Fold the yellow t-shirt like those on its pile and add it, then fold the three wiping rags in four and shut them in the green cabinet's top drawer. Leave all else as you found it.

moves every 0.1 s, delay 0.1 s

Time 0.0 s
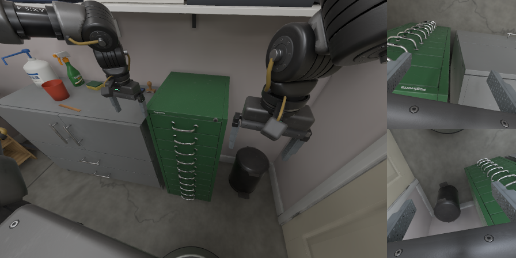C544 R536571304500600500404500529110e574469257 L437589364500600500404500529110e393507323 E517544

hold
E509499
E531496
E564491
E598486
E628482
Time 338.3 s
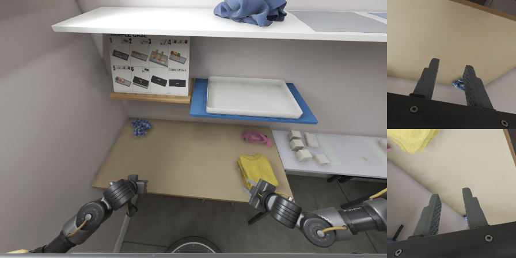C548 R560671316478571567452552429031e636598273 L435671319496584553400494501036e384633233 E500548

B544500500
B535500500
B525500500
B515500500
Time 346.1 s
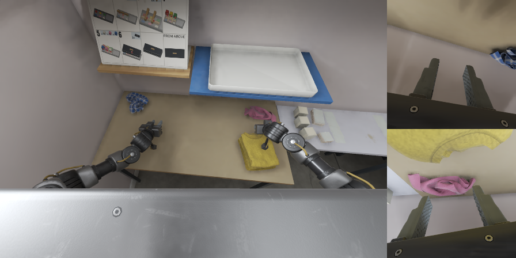C560 R595681358517578560402515510059e618623257 L444684369515550585401507513036e392628267 E500560

Re462525483
Re459523485
Re457521488
Re464516492
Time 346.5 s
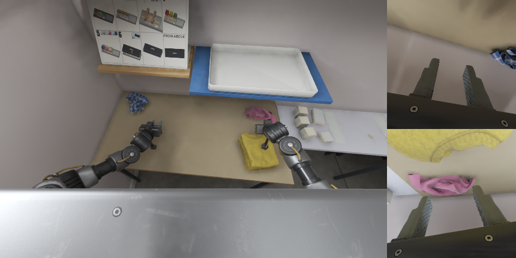C560 R595681358517578560402514510059e600634249 L444685369515550585401507513036e392628267 E500560

R500500500
hold
hold
hold
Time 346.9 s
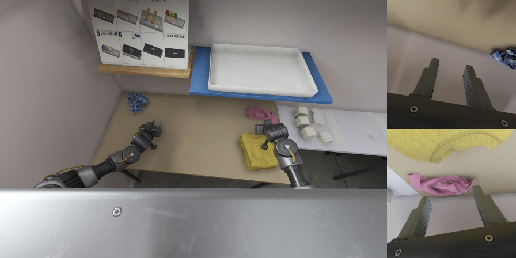C560 R595681358518578560402515510059e595636248 L444685369515550585401507513036e392628267 E500560

R500499500 L500499500
Re499503499
Re499506499 Le498505500
Re499510500 Le496507500
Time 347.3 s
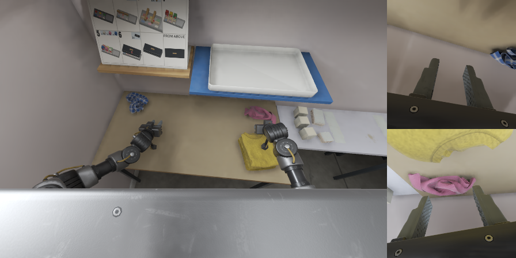C560 R595680358518578560402515510059e595637248 L444684369515550585401507512036e391628267 E500560

Re500512500 Le495509500
Re499514501 Le494510500
Re498517501 L500499500e493512500
R500499500e497519501 Le492513501
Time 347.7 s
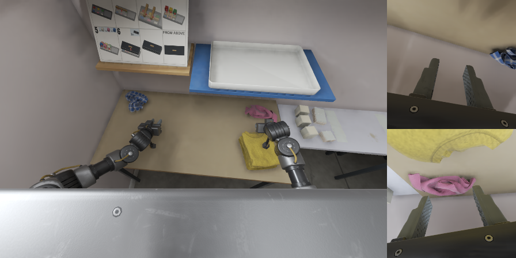C560 R595676358518578560402515510059e594637248 L444680369514550585401507512036e390627267 E500560

Re496522502 Le492515501
Re494524503 Le491516502
Re491526504 Le491517502
Re488527506 Le491518502
